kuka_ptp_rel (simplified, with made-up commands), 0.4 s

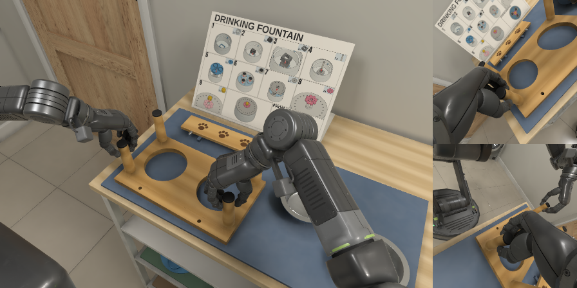R joints 72 45 -60 101 109 -90 -63, 407 -147 106, 0 0 -100, -47 88 0, 19, tips 14 29 124, 21 65 125, 4 62 125, -13 63 122, -27 65 109. L joints 71 55 -65 135 52 -82 56, 412 154 106, -1 0 -100, -95 31 1, 18, tips 16 -34 123, 21 -68 125, 4 -65 124, -12 -63 122, -27 -65 110. Torso joints 238. Base. Camera 64 -334 681, 59 37 -71, 51 -86 -2

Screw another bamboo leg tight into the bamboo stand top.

R: PTP_REL {A1 -3.38, A2 9.87, A3 0.44, A4 15.68, A5 -17.94, A6 18.75, A7 42.03}
R: GRIP(1.9)
R: SET_thumb({thumb_x 2.0, thumb_y 11.4, thumb_z -4.8})
R: SET_index({index_x -1.0, index_y -7.9, index_z -3.2})
R: SET_middle({middle_x 0.9, middle_y -4.3, middle_z -2.0})
R: SET_ring({ring_x 0.0, ring_y -4.3, ring_z 0.0})
R: SET_little({little_x -0.2, little_y -5.6, little_z 0.1})
L: PTP_REL {A1 2.70, A2 3.49, A3 -1.78, A4 -12.38, A5 31.06, A6 15.85, A7 -54.83}
L: GRIP(2.8)
L: SET_thumb({thumb_x 0.5, thumb_y -2.7, thumb_z -1.9})
L: SET_index({index_x -0.5, index_y 3.3, index_z -1.5})
L: SET_middle({middle_x 0.1, middle_y 2.6, middle_z -0.3})
L: SET_ring({ring_x 0.0, ring_y 2.3, ring_z 0.0})
L: SET_little({little_x -0.2, little_y 2.3, little_z 0.0})
SET_torso({t1 1.2})
